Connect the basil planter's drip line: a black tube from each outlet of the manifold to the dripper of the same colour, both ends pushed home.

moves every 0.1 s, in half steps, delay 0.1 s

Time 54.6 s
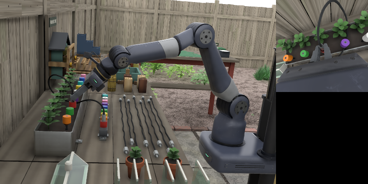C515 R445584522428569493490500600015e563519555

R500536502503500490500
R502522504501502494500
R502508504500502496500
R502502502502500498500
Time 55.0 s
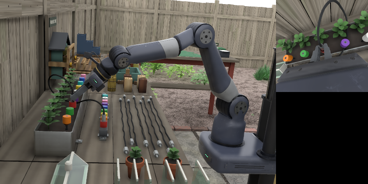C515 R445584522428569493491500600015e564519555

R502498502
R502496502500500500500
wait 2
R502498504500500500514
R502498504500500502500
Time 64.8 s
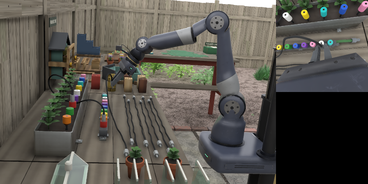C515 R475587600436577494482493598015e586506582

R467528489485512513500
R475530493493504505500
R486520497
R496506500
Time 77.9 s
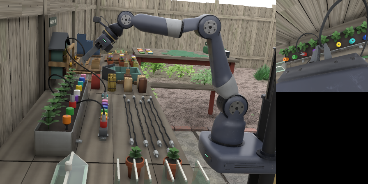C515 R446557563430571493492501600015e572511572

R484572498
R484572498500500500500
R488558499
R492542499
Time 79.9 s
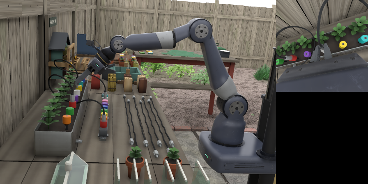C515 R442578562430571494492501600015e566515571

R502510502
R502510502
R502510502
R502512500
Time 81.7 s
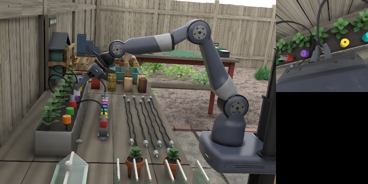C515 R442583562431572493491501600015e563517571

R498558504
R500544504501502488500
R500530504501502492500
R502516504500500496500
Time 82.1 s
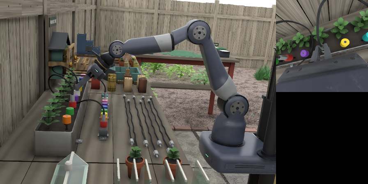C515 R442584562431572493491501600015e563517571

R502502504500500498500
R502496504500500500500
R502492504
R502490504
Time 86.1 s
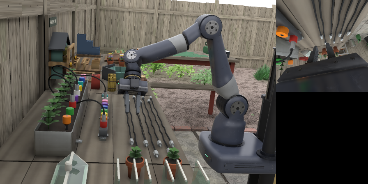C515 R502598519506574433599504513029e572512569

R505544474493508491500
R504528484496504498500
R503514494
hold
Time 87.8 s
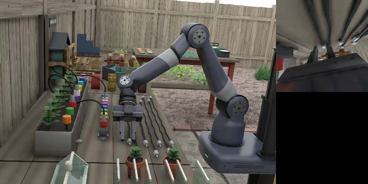C515 R500616504507571430599500510029e560520561

R500504502
hold
hold
R502500500500500500471
hold
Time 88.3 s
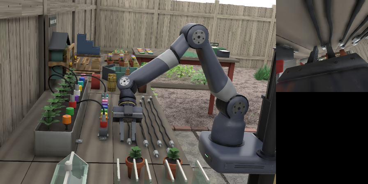C515 R499616504507571430599500510029e559520561

hold
hold
hold
hold
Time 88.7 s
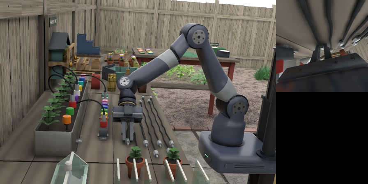C515 R499616504507571430600500510015e559520561

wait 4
R503478508
R502454516502498500500
R498434524507492509500
R493428529512486517500
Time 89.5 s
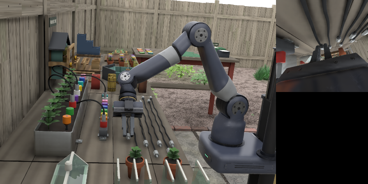C515 R499608507507573432599502513015e564517563

R491440531518480524500
R491460529524474526500
R491472525525472531500
R490478525527472533500
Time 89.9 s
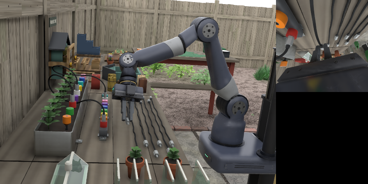C515 R497598513503584445593518532015e571513564

R488482525527470533500
R488486523527468535500
R486488523529468535500
R486486523529470535500
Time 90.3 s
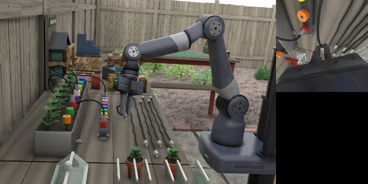C515 R494595518492592461578530555015e575511563

R486484523529470535500
R486484523529470535500
R486486523529470535500
R486484523527468535500
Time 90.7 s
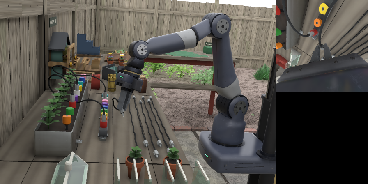C515 R490591523472594480550532580015e582508563

R484482523527468535500
R484482523529470535500
R484484521529470535500
R482484520527470535500
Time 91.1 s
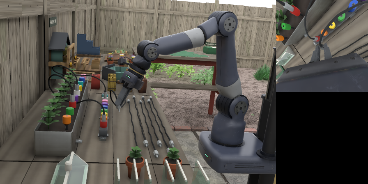C515 R486587527451587491521522595015e588506564

R480488518525472533500
R476494516525474531500
R469508513523476528500
R463520510520480524500
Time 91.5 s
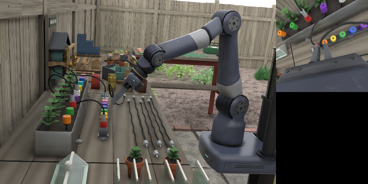C515 R481587530434575494497506600015e590505564

R465528507511488515500
R474528501503496506500
R486518501
R496506502500500500500
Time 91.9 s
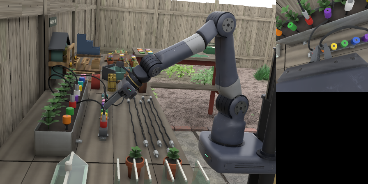C515 R475592530429571494491500600015e584507562

hold
hold
hold
R498504502
R496508502
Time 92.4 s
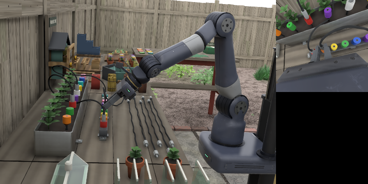C515 R475593531430571494491500600015e584507562

R496512502
R500512502
R502512502
R502510502
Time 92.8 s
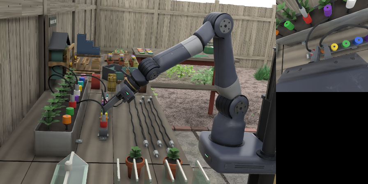C515 R474596531430571494491500600015e582508562

R500510502
R500510500
R500514500
R500518502500500498500
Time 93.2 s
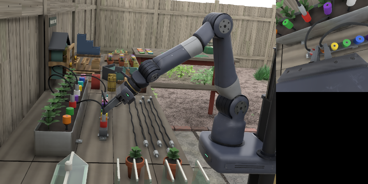C515 R474598530430571493491500600015e581509561

R498512504
hold
hold
R498516504502502496500
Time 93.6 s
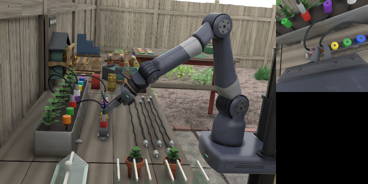C515 R474598530430571493491501600015e581509561

R498522502
R498526504501500494500
R498532504501500492500
R496538504501500492500
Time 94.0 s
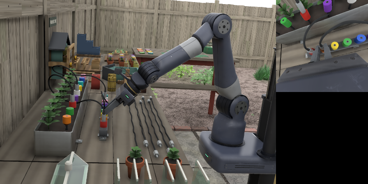C515 R474599530430571493491501600015e580509561

R496544504503500490500
R496544504503502490500
R496550504501502488500
R496552504
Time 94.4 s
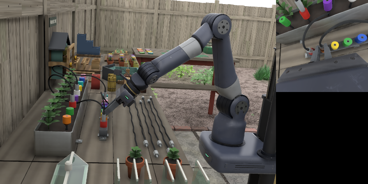C515 R474600530431572493491500600015e579509560

R496550504
R498540504503500490500
R498528504503500492500
R498518504502502496500
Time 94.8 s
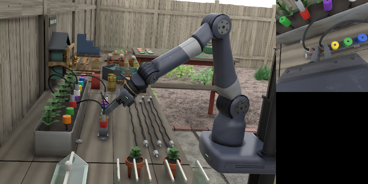C515 R474600530431572493490501600015e579509561

R498508504502502498500
R498502504
R500498504500500500500
hold
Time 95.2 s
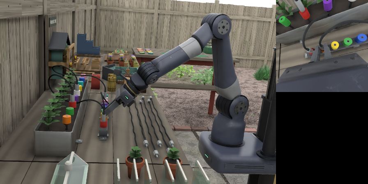C515 R474600530431572493491500600015e580509561

hold
R500498504500500502514
hold
R499498506502502502500
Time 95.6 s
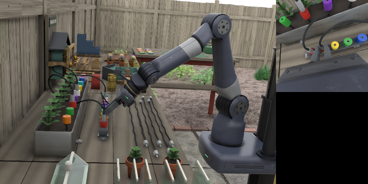C515 R474600530430571493490501600015e580509561

R501498506
R505496507
R514492505
R528484505
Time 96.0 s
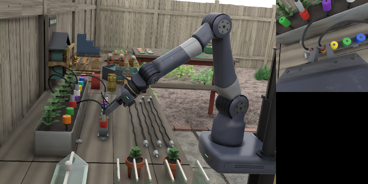C515 R475599531430571494491500600029e581509561

R543474508500498500500
R556466524505494494500
R558464542513488487500
R540470564522480480500
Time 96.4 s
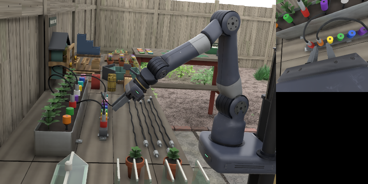C515 R485593535432573494488497599029e590505564

R518480580528474477500
R507484589531470473500
R505482597533466471500
R504482601535466469500
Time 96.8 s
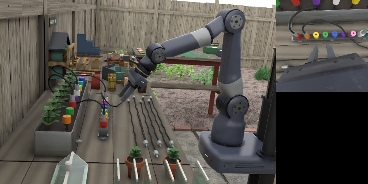C515 R489588555449586500463478590029e596504571

R504484599535468471500
R504486601535468471500
R506492603537468471500
R504498603537468471500
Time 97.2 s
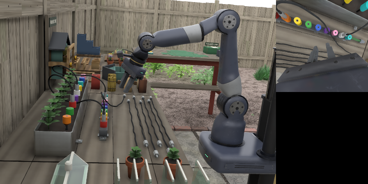C515 R490585577468594514437468571029e590505573

R504502601535468471500
R504508601537468471500
R502512601537468471500
R500516599537468471500
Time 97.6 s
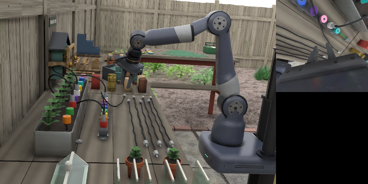C515 R491587599483593532416469544029e582507576

R502522599537468471500
R502524599537468471500
R502526599537468471500
R501526597535468471500
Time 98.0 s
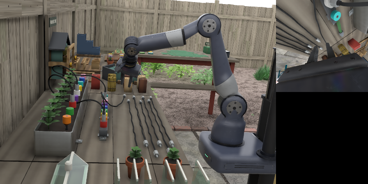C515 R491591618492586551404480519029e576510578

R499528596535468473500
R498536584530474479500
R497544572524480484500
R497542548513490491500
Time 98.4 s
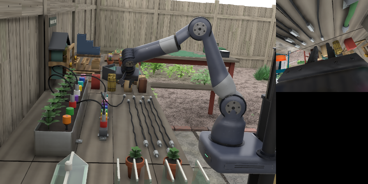C515 R491599637495573568400497495029e569514582

R499532526506496497500
R501516510502498500500
hold
R500500500
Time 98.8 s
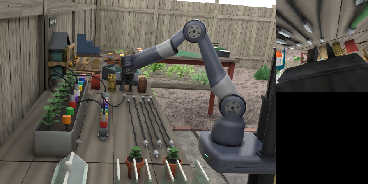C515 R491604643494571570400501491029e564517585

hold
hold
R502498500
hold
R502498498
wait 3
R499510512500504500500
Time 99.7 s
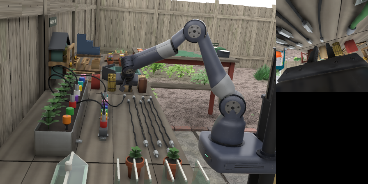C515 R491604642494571570400500491029e564517585

R498522524500508500500
R495530532500510502500
R495532536500512502500
R497532530500508500500
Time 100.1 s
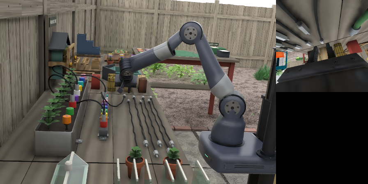C515 R490610648498571571400500497029e559521589

R498528518500504500500
R501520510
R501516506
hold
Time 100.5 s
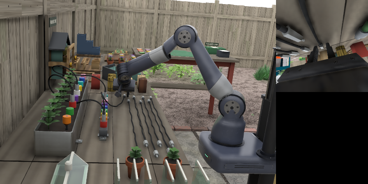C515 R490615652500571571400500500029e556524591

hold
R502502500500500500471
hold
R500502500
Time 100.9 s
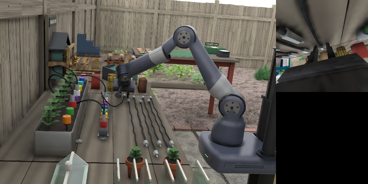C515 R490616652501571571400500501028e556524591

R498502500500500502500
hold
hold
hold
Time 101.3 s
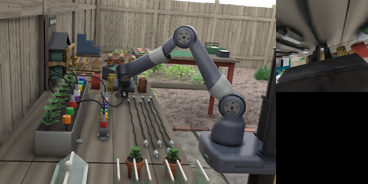C515 R490616652501571571400500501015e556524591

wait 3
R499482488
R501460474
R502436460498502502500
R503426450496504504500
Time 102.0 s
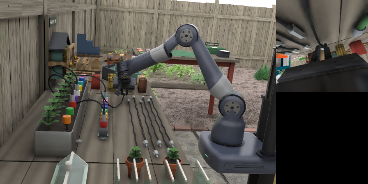C515 R490608647500571570400499501015e559521588

R502420434491508509500
R504424420485514515500
R503426404476522520500
R503426392469526527500
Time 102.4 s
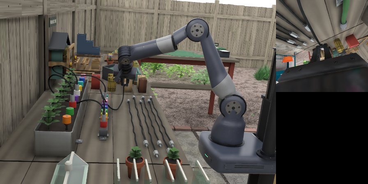C515 R490591629499578562401489513015e569514581

R503428388467528529500
R501428388465530529500
R501428388465530529500
R501426386467530531500
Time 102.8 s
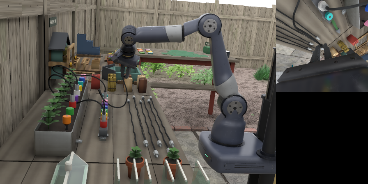C515 R490575605491590542411474538015e579509576

R501426388467530531500
R497428387465530529500
R491432383467530529500
R486438380467528529500
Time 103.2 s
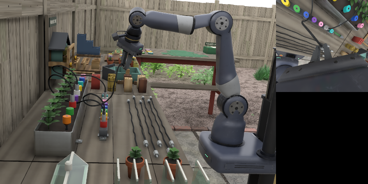C515 R489559579477595523430468563015e587506572

R480448377469526529500
R472460375471526527500
R464472374472524523500
R456482373474522522500
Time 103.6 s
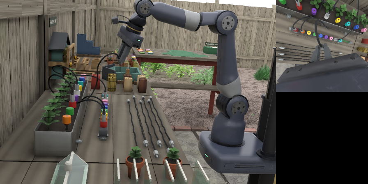C515 R484551555463592510448470580015e588505569

R452488375476520522500
R452492375478520522500
R452494379478520520500
R450494379478520520500
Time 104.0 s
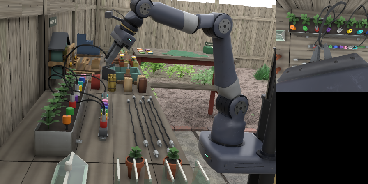C515 R472548524448586500468480592015e579510559

R450494377478520522500
R452492379480518522500
R452494379480518520500
R453502387480518518500
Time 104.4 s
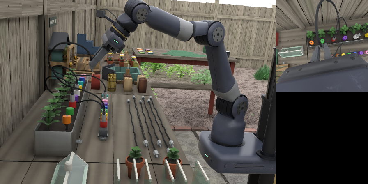C515 R461547496436577496484491598015e568519545

R456528415484514517500
R463556448489508511500
R472568477
R478572494498500502500
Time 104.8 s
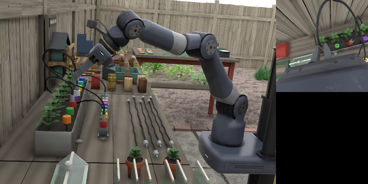C515 R453558483430571495491499600015e562528536

R482572502
R484570502
R488558503
R492540501
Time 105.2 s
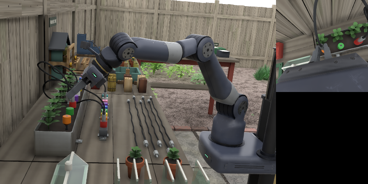C515 R449573482429571494491499600015e560530536

R496520502
R500508502
hold
hold
